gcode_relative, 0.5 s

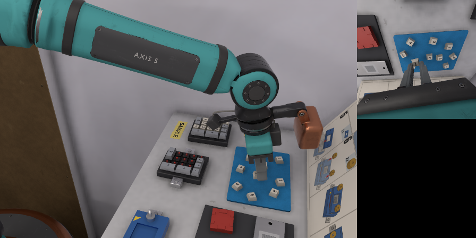R 778 45 56, 21 -1 -98, 5 100 0, 16. Camera 623 -497 566, -4 82 -57, 100 3 -1

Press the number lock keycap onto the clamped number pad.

G91 G1 X-38.0 Y27.4 Z28.0 A-0.2 B0.1 C23.9 S12.5
